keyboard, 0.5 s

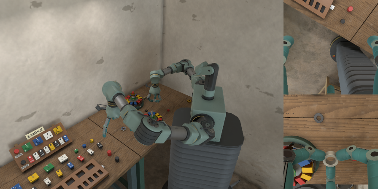R 86 1046 1485, 0 100 0, 95 0 30, 21, tips 0 -19 132, 17 9 132, -15 9 132. L -151 779 873, 0 100 0, -29 0 96, 142, tips 0 82 147, 71 -41 147, -71 -41 147. Base. Camera 1159, -1 55 84, 100 2 0

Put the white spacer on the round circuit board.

R> a18 r31 s106 x15 L> s1
